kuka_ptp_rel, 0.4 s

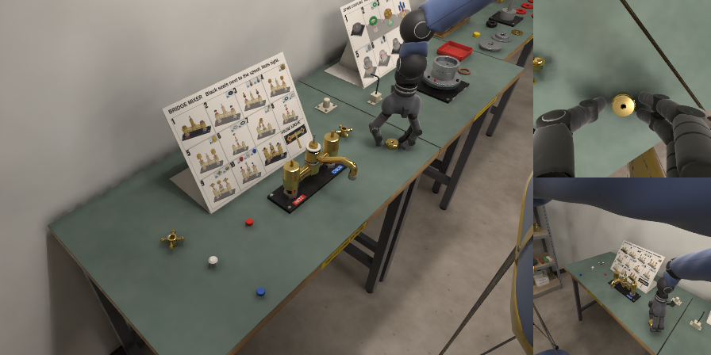R joints 88 83 -126 115 -55 -16 -92, 457 -591 22, 0 0 -100, -88 -48 0, 51, tips 0 -37 176, 15 36 178, -15 36 178. Torso joints 900. Camera 312 507 844, 34 -64 -69, -88 -47 0

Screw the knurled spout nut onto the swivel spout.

PTP_REL {A1 -0.02, A2 -0.06, A3 -0.02, A4 -0.05, A5 0.04, A6 0.02, A7 0.01}
GRIP(35.3)
SET_thumb({thumb_x 0.0, thumb_y 11.2, thumb_z -0.1})
SET_index({index_x 0.0, index_y -11.5, index_z -0.2})
SET_middle({middle_x 0.0, middle_y -11.7, middle_z -0.2})
